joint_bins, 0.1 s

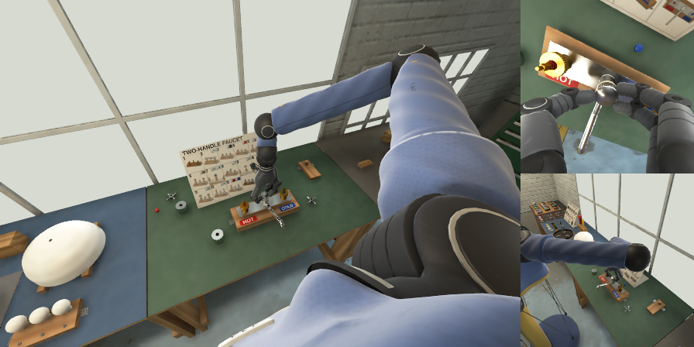R joints 99 62 -123 121 -66 -9 -133, 577 -394 121, 0 1 -100, 16 -99 -1, 28, tips 0 -29 158, 15 22 160, -15 20 160. Torso joints 877. Base. Camera 123 -55 844, 58 -40 -71, -57 -82 0

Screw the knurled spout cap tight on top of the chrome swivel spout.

128 128 128 128 128 128 128 18 128 132 126 128 125 126 128 124 126 128 128 128 128
